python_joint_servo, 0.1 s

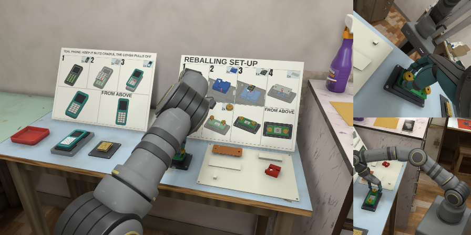R joints 6 59 43 56 -22 111 -156, 471 109 45, 0 0 -100, -99 -11 0, 26, tips 13 20 105, 20 59 106, 6 59 105. Torso joints 428. Base. Camera -111 -244 504, 75 47 -46, 53 -85 -1
arm.servo_j([0.109, 1.033, 0.759, 0.982, -0.391, 1.932, -2.718])
arm.gripper.move(0.026)
arm.move_thumb(0.013, 0.020, 0.105)
arm.move_index(0.020, 0.059, 0.106)
arm.move_middle(0.006, 0.059, 0.105)
torso.move(0.428)
base.move(0.000, 0.000, 0.000)

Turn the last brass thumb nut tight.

arm.servo_j([0.113, 1.033, 0.758, 0.979, -0.384, 1.931, -2.706])
arm.gripper.move(0.024)
arm.move_thumb(0.013, 0.022, 0.105)
arm.move_index(0.020, 0.057, 0.106)
arm.move_middle(0.006, 0.058, 0.105)
